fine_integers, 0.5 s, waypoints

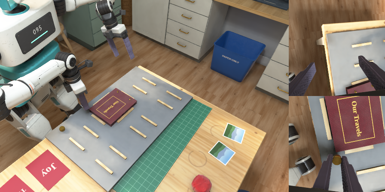R 373 -74 75, 11 6 -99, 82 -56 6, 21. L 406 261 142, 34 2 -94, 91 -24 33, 104. Base. Camera 869 -610 880, -25 64 -73, 92 39 3
37330,-7360,7547,27677,14693,1962,2087,40574,26056,14163,22859,18030,4199,10401,0,0,0

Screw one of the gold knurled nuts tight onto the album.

42783,3642,7761,28112,14442,2887,0,40590,26033,14162,22857,18025,4194,10401,11,-1,0
